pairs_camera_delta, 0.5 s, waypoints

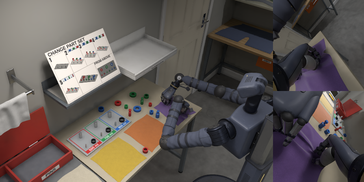R 231 98 2187, -14 73 67, -67 42 -61, 19, tips 15 12 125, 21 47 125, 4 46 125, -12 47 121, -28 49 109. L 339 164 2113, -12 72 69, -67 45 -59, 0, tips 18 -53 116, 19 -61 124, 5 -38 120, -12 -47 121, -28 -88 110. Base. Camera 1431, 4 -79 -62

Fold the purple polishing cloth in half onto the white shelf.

R: position x=+0 y=+2 z=+2 rotation rx=+0.1 ry=+0.1 rz=-0.2 grip=-19 thumb thumb_x=+5 thumb_y=+55 thumb_z=-19 index index_x=-3 index_y=-22 index_z=-11 middle middle_x=+1 middle_y=-10 middle_z=-6 ring ring_x=+0 ring_y=+0 ring_z=+0 little little_x=+1 little_y=+0 little_z=+0 | L: position x=-1 y=+1 z=+1 rotation rx=-0.2 ry=+0.0 rz=+0.1 thumb thumb_x=+2 thumb_y=-12 thumb_z=-7 index index_x=+0 index_y=+15 index_z=-6 middle middle_x=+0 middle_y=+1 middle_z=+0 little little_x=+0 little_y=+0 little_z=+0 | base forward=+0 left=+0 turn_left=+0.0
